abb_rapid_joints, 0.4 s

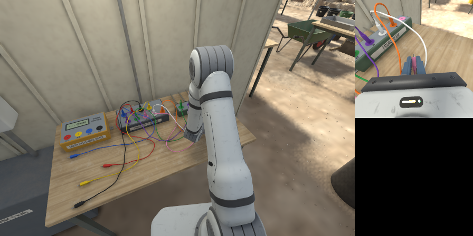R joints -5 44 129 -138 55 -4, 600 -79 50, 70 -49 -51, -58 -81 -2, 12. Torso joints 500. Base. Camera 4 142 732, 69 -7 -72, -9 -100 0
MoveAbsJ [-4.6,44.5,129.4,-137.9,54.7,-3.7], vmax, fine, tool0;
g_MoveTo 11.8;
Set_torso [499.6];
Set_base [0.0,0.0,0.0];

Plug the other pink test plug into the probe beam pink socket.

MoveAbsJ [-1.9,28.2,125.0,-110.3,29.6,-20.3], vmax, fine, tool0;
g_MoveTo 0.0;
Set_base [0.1,0.0,0.0];
